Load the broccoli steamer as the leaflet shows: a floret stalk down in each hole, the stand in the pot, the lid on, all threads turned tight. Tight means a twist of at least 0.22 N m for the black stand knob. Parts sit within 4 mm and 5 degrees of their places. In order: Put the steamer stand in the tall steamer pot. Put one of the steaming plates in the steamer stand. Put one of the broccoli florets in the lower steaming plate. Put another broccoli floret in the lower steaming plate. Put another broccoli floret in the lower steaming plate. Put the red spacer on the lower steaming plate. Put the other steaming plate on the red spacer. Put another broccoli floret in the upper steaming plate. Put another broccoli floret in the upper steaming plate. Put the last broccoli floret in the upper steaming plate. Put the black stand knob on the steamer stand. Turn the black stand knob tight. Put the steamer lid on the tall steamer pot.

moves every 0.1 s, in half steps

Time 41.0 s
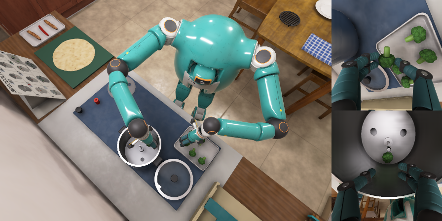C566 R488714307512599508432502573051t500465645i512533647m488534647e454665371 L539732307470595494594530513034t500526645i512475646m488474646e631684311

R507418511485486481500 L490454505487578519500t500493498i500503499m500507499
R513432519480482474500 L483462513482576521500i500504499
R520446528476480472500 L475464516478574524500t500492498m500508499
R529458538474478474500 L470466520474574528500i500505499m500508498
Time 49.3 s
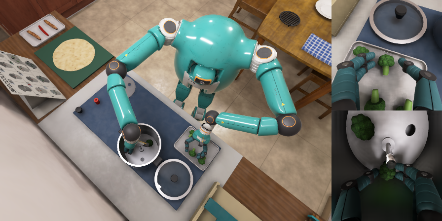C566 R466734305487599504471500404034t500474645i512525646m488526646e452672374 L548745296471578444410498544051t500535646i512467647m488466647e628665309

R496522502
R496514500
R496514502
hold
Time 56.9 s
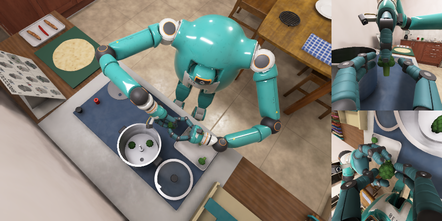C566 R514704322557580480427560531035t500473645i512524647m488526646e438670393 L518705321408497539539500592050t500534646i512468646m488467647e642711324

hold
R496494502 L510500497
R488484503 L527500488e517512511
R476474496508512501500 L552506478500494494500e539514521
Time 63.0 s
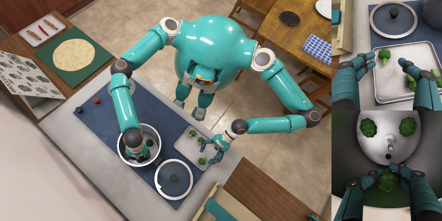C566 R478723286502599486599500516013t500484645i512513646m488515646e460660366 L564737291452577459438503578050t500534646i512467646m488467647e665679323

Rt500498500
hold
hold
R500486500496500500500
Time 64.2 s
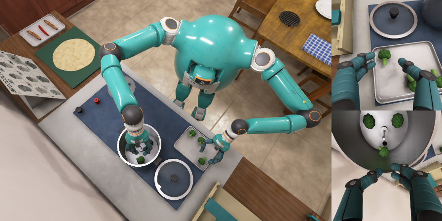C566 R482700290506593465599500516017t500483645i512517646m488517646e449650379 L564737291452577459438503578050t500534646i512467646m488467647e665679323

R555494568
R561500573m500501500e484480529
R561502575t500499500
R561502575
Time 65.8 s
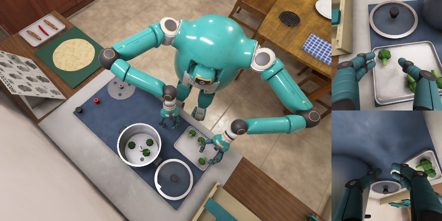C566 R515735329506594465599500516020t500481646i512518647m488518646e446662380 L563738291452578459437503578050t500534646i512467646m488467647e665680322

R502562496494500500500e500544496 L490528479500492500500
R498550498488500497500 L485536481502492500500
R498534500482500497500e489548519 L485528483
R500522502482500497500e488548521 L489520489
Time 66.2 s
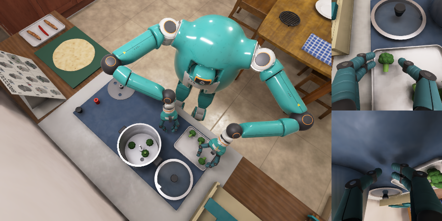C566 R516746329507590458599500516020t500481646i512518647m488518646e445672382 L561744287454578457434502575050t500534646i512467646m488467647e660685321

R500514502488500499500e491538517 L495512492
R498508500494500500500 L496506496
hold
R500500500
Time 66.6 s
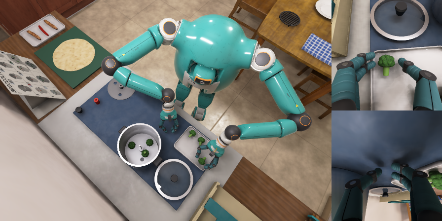C566 R516748329508588452599500516020t500481646i512518647m488518646e444677384 L560745286454578457434503575050t500534646i512467646m488467647e659686321

hold
R500496500t500496500i500504500m500504500
R500480502504500500500t500488500i500512500m500512500e500494498
R500456502510500501500t500487500i500513500m500513500e500486496
R498426500518500503500e503458492
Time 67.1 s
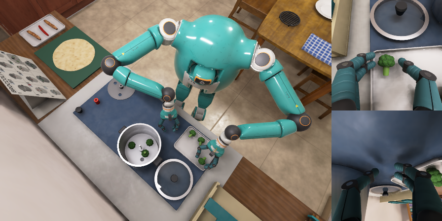C566 R516743329508589455599500516039t500471646i512527647m488527647e444675384 L560746286454578457434502575050t500534646i512467646m488467647e659687320

R494402498520500503500e505430490
R491390491514500503500e502420498
R485392489e500430506 L502506502500498500500
R481384483e497432514
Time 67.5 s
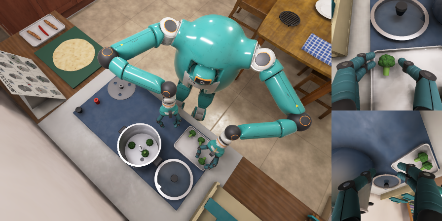C566 R513721328506593464599500516047t500467646i512531647m488531646e444660384 L560745285454577456433503574050t500534646i512467646m488467647e659686321

R479392480502500500500e499442514 L500502502500500500500
R470408468506496500500e501454510
R457432453510492503500
R439462433516486505500
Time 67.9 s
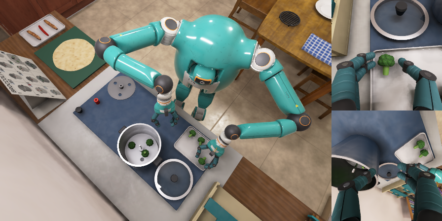C566 R507701321506595468598500519047t500467646i512532647m488532646e444650385 L560746286454578456433503574050t500534646i512467646m488467647e659687321

R428484418520480507500
R422496410521478508500
R422500412521478508500 L500500498
R432512421518482507500
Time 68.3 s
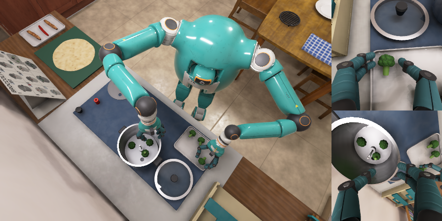C566 R491699303506599485594500534047t500467646i512532647m488532646e451651377 L560746286454577456433503574050t500534646i512467646m488467647e659687321

R445526436514484507500
R465550461508490507500
R483570483
R494566496500500502500
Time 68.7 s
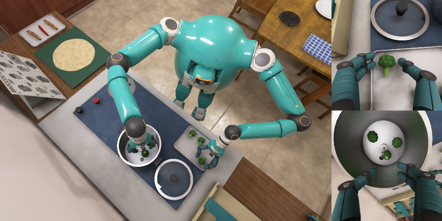C566 R483709294504600492591500541047t500467646i512532647m488532646e457656369 L560746285454577456433503574050t500534646i512467646m488467647e659687321

R498546500
R502524500
hold
R500500500
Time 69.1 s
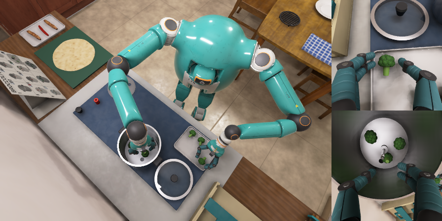C566 R483715294504600492591500541047t500467646i512532647m488532646e457659369 L560745286454577456433503574050t500534646i512467646m488467647e659687321

hold
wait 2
R500510500502498500500
R502520498502496500500
R502536498504494502500
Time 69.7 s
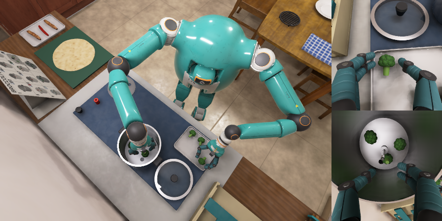C566 R483717294504600493590500543047t500467646i512532647m488532646e457660369 L560746286454577456433503574050t500534646i512467646m488467647e659687321

R502548496504492502500
R502554498
R500554500502498500500
R500548500
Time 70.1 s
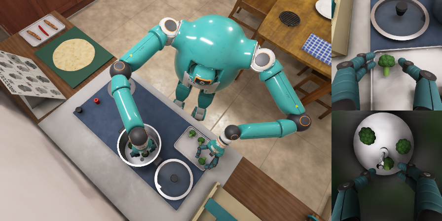C566 R483728294503600495589500546047t500467646i512532647m488532646e459665367 L560746286454577456433503574050t500534646i512467646m488467647e659687321

R500542500
R500534498
R500528500
R500520500
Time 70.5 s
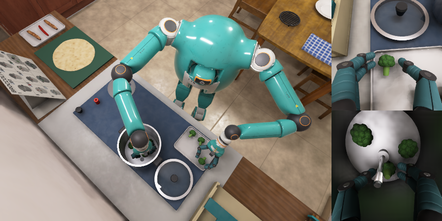C566 R483736294503600496589499546047t500467646i512532647m488532646e459669367 L560746286454577456433503574050t500534646i512467646m488467647e659687321

R500512500
hold
R500502500
Rt500505500i500495500m500496500
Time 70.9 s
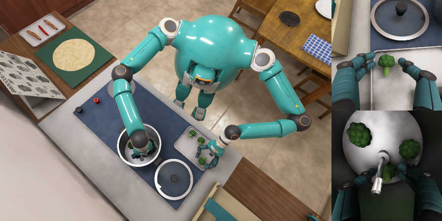C566 R483737294503600496589500546047t500467646i512532647m488532646e459670367 L560746286454577456433503574050t500534646i512467646m488467647e659687321

Rt500512500i500487500m500488500
Rt500513500
Rt500502499i500498499m500499500
Rt500504498i500498498m500499499
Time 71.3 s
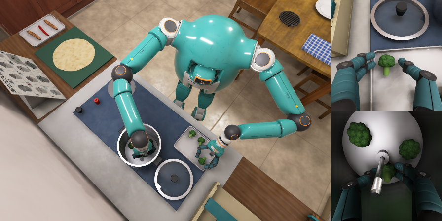C566 R483737294503600496589500546035t500473647i512525648m488526647e459670367 L560746286454577456433503574050t500534646i512467646m488467647e659687321

Rt500507497i500495497m500497498
Rt500509497i500494498m500495498
Rt500509497i500492498m500493498
hold
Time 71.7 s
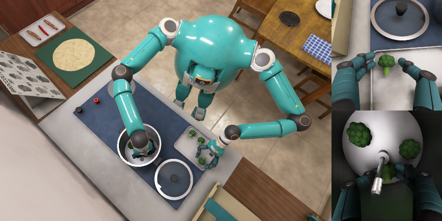C566 R483737294503600496589500546034t500474645i512526646m488526646e459670367 L560746286454577456433503574050t500534646i512467646m488467647e659687321

Rt500508498m500494499
hold
R500498500 L500498502
R500488500 L506486506
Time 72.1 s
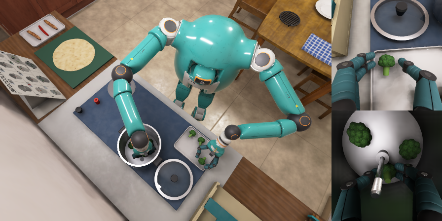C566 R483737294503600496589499546034t500474645i512525646m488525646e459670367 L560745286454577456433503574050t500534646i512467646m488467647e659687321

R502474498 L511472509502500502500
R502454498 L515452513508494507500
R502436498 L515436515517486511500
R502420500 L507426513534476523500e523452508
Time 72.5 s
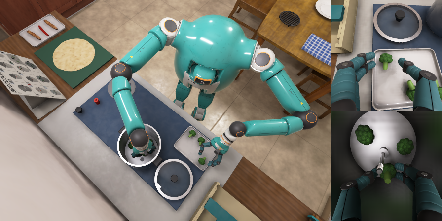C566 R483728293503600495589500546034t500474645i512525646m488525646e459666367 L563736288453578459429495571050t500534646i512467646m488467647e664681322

R502412500500498500500 L497428510550466534500e520458507
R502412502498486498500 L481438517557458536500
R504422504494468496500 L466450528564456533500
R504424506489446491500 L453452535568456529500
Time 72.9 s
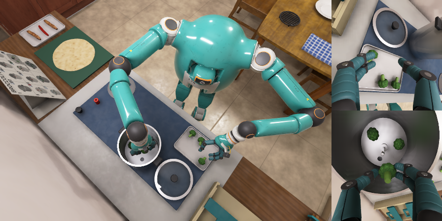C566 R484710294505600494583499556034t500474645i512525646m488525646e458657368 L559722292443579476419453536050t500534646i512467646m488467647e665675322

R507432511487428489500 L447456538570456525500
R511444515485422489500 L445458540571456521500
R518456521481420489500 L447458540573456517500
R528478534477420490500 L449460540575456516500
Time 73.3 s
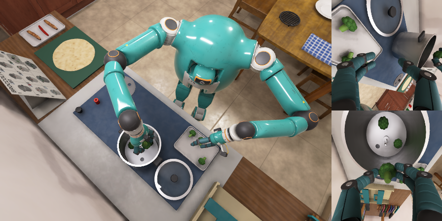C566 R487697297519598488541503591034t500474645i512525646m488525646e454654373 L547713301436576497426436479050t500534646i512467646m488467647e658678318

R535494547473422492500 L447458540575456512500
R538502553469422492500 L445458540576460506500
R540504553466420493500 L445458540578462500500e453496482
R542506553464422495500 L447460540578464498500
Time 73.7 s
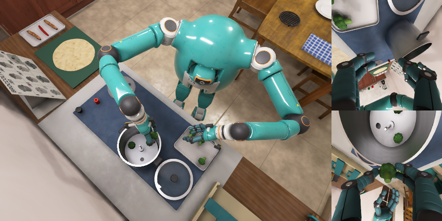C566 R495696307533593482484525596034t500474645i512525646m488525646e444659383 L535704311430569518444462427050t500534646i512467646m488467647e648678314

R542504551462424495500 L451462536572466497500
R542506553460424497500 L464474529556474496500
R542504553456426497500 L477482518536484499500
R541508547458434497500 L489492509518492499500
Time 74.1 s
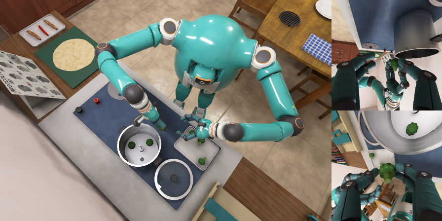C566 R504697317546586478443547568034t500474645i512525646m488525646e438666393 L527698317427562530459496409050t500534646i512467646m488467647e641679312

R537514537464444497500e486524527
R535522519476464498500 L500500498
R532532502490482499500
R524528496
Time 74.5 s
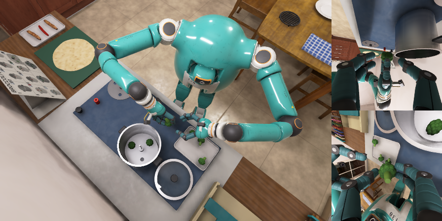C566 R513701323555580476427560532034t500474645i512525646m488525646e437671395 L527697318427560532461500408050t500534646i512467646m488467647e641679312

R514522495
R506510496
R502504498
hold
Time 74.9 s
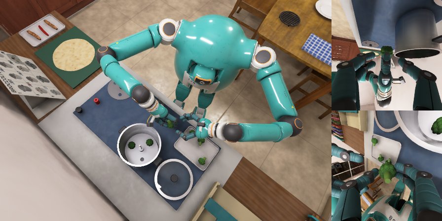C566 R515704323555580477426560531034t500474645i512525646m488525646e438672394 L527697318427560532461500408050t500534646i512467646m488467647e641679312

hold
L494506504
L483514507
L473522510
L467526512
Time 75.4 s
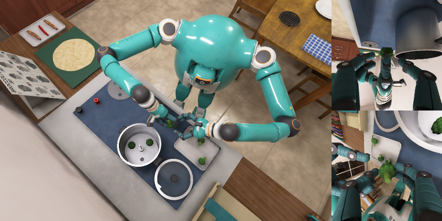C566 R515704323555580477426560531034t500474645i512525646m488525646e438672394 L523700319427560532460500408050t500534646i512467646m488467647e638680312

L469524512
L473522510
L481516507
L488510505
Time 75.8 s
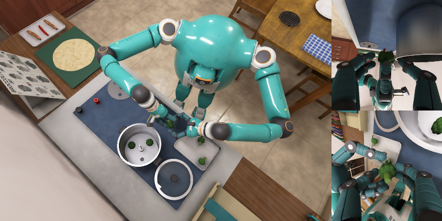C566 R515704323555580477426560531034t500474645i512525646m488525646e438672394 L518704321427560532460500408050t500534646i512467646m488467647e634683311

hold
hold
Lt500496500i500504500m500505500
Lt500488500i500512500m500512500
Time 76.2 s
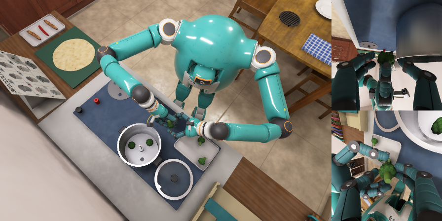C566 R515704323555580477426560531034t500474645i512525646m488525646e438672394 L517705321427560531461500408049t500534646i512467646m488468647e633683311

Lt500488500m500513500
Lt500489500m500507500
L500500500t500499499i500501499m500499499
Ri500493499m500493498 Lt500496497i500504498m500501498
Lt500494497i500507498m500503498
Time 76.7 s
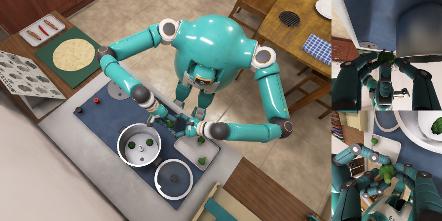C566 R515704323555580477427560532034t500474645i512525646m488525646e438672394 L517705321427560531461500408035t500526645i512472647m488476646e633683311

hold
Lt500492498i500509498m500505499
Lt500495499i500506499m500502500
hold
Rt500506499i500495499m500496499 Li500506499
Rt500502500i500498500m500498500
Rt500499500i500501500m500501500
Rt500498500i500502500m500502500
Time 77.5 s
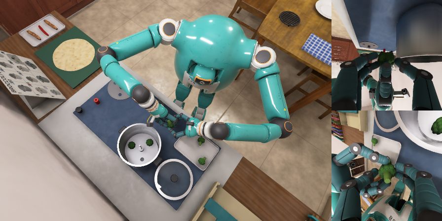C566 R515704323555580477426560531036t500473646i512526647m488526646e438672394 L517705321427560531461500408034t500526645i512473647m488477646e633683311

Rt500497500i500503500m500504500
Rt500496500i500504500m500504500
Rt500493500i500508500m500507500
Rm500506500
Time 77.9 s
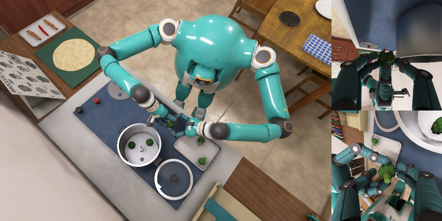C566 R515704323555580477426560532047t500467646i512532647m488531646e438672394 L517705321427560531461500408034t500526645i512473647m488477646e633683311

Rm500505500
Rt500498500
R498498500
R492488503
R483476507
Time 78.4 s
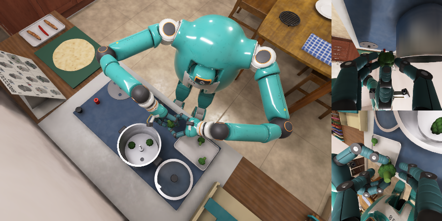C566 R514703323555580477426560532053t500464646i512535647m488535646e437672394 L517705321427560532461500408034t500526645i512473647m488477646e633683311

R473462512
R465450515
R461442517 L500500500494504504500
R461442517 L500500500485510507500
